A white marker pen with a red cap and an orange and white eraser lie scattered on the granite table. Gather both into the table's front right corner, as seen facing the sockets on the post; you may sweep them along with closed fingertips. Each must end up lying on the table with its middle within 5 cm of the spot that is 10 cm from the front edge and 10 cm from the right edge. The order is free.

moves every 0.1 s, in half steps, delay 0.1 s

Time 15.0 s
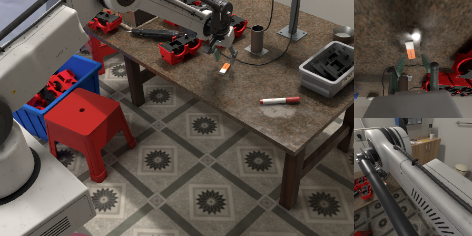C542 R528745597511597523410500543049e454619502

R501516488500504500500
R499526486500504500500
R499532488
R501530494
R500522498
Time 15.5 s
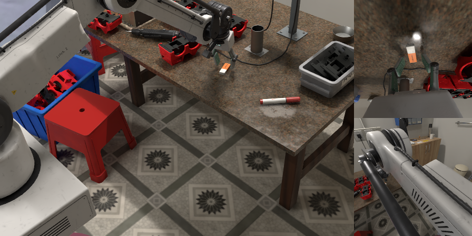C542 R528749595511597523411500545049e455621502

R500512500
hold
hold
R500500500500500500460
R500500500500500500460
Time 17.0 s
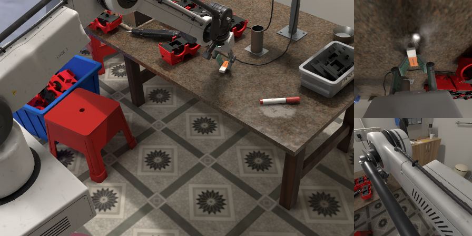C542 R528748594511597523411500545022e455620501

R509472487
R507484491
hold
R500498500
hold
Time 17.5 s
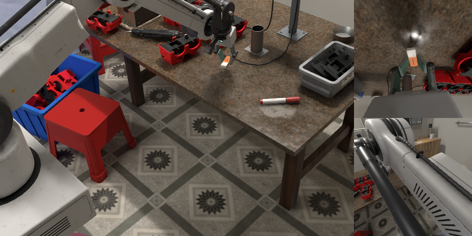C542 R530742592511597523411500545022e455615500

hold
R507500489500508500500
R514500473500518500500
R526498454500528500500
R533498441500534500500
R545498424500538500500
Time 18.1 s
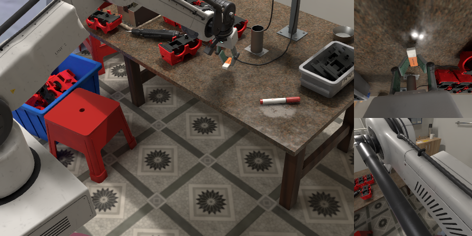C542 R532742589513597522415500552022e456613499

R552496408500538500500
R559496397498540500500
R562496391498540500500
R564496389498540500500
R564498387498540500500
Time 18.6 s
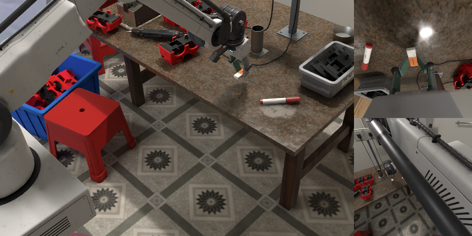C542 R543741570519597517433500574022e461608491

R564496387498540500500
R564496387500540500500
R564496387500540500500
R564496387500540500500
R564498387498538500500
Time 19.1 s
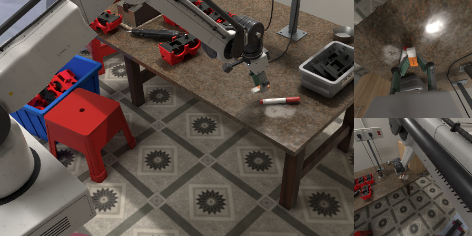C542 R556741546523597511457500590022e467604482

R564502387498538500500
R562508389498534500500
R559516397500528500500
R550528414500518500500
R538540433
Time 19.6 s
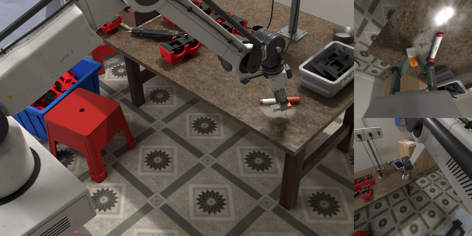C542 R570741522525597504482500598022e474604472

R522548460
R510546481
R502534496
R502522500500500500515
R500510500
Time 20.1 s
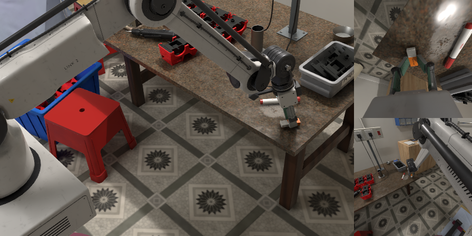C542 R575750514525597503486500599022e479611468

hold
hold
hold
hold
R500490500
R500478502
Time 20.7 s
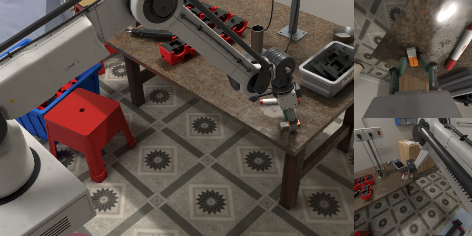C542 R575751514525597504486500599037e479612468

R499460510
R496450522500500500510
R491456551500504500500
R487470581500506502500
R485488605500510502500
